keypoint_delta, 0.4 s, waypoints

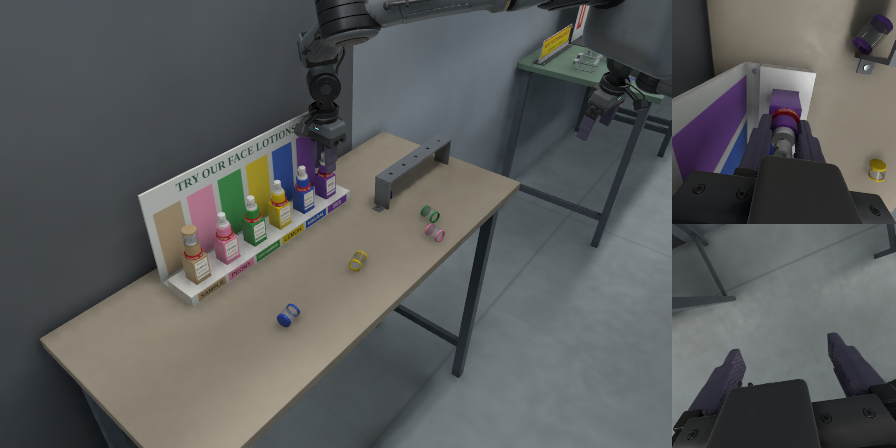R 697 678 1323, -2 98 20, 79 -11 61, 94. L -30 679 1134, 0 100 0, 71 0 -70, 29. Base. Camera 1611, 0 60 80, 100 0 0

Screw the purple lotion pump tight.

R500500500500500501501500499 L500499500484500472516501525 B500500500
